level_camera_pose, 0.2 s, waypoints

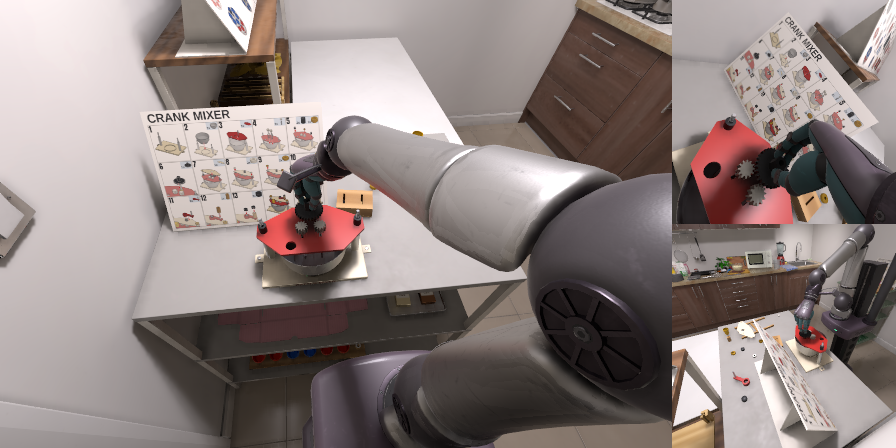R -58 464 432, -1 100 0, -62 -1 79, 11, tips 16 32 125, 24 59 126, 7 57 125, -10 43 56, -22 42 51. Base. Camera 633, 0 78 62, 100 0 0
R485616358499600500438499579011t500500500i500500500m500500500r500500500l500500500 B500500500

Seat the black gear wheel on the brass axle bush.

R485618358499600500438499579000t503510497i498491497m500498499r500499500
